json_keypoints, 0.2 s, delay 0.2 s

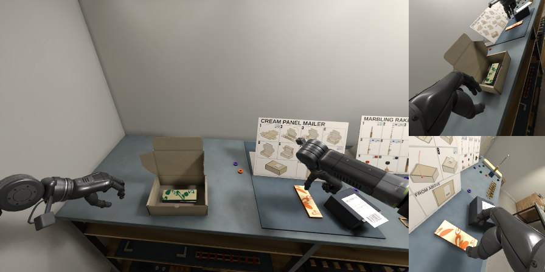R 475 -453 118, 0 0 -100, -5 -100 0, 62, tips 15 8 125, 24 85 125, 7 85 125, -10 40 66, -21 39 59. L 383 299 182, 15 -14 -98, -70 69 -21, 25, tips 15 -27 124, 24 -67 125, 6 -66 125, -10 -40 66, -22 -39 60. Base. Head 0 35. Camera 80 0 649, 82 0 -57, 0 -100 0
{"right": {"points": [474.2, -453.3, 237.5, 476.5, -412.4, 117.6, 472.8, -493.9, 117.5], "thumb": [15.3, 8.3, 124.6], "index": [23.9, 85.0, 125.2], "middle": [6.7, 84.8, 125.2], "ring": [-10.2, 40.2, 65.7], "little": [-21.1, 39.3, 59.4]}, "left": {"points": [365.4, 316.2, 298.9, 367.5, 314.4, 176.9, 398.9, 283.4, 186.2], "thumb": [15.3, -26.5, 124.4], "index": [23.5, -66.7, 125.5], "middle": [6.5, -66.4, 125.5], "ring": [-9.9, -40.1, 66.0], "little": [-21.5, -38.9, 59.8]}, "base": [0.0, 0.0, 0.000], "head": [0.001, 0.609]}

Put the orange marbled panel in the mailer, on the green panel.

{"right": {"points": [487.8, -453.7, 176.0, 490.4, -414.2, 56.0, 486.1, -493.0, 55.9], "thumb": [15.3, 9.4, 124.6], "index": [23.9, 84.0, 125.2], "middle": [6.7, 83.7, 125.2], "ring": [-10.2, 40.2, 65.8], "little": [-21.0, 39.6, 59.3]}, "left": {"points": [365.9, 316.4, 298.7, 368.0, 314.5, 176.6, 399.4, 283.5, 185.9], "thumb": [14.8, -26.6, 124.4], "middle": [6.5, -66.6, 125.6], "ring": [-10.0, -40.9, 66.0], "little": [-20.7, -39.2, 59.4]}}
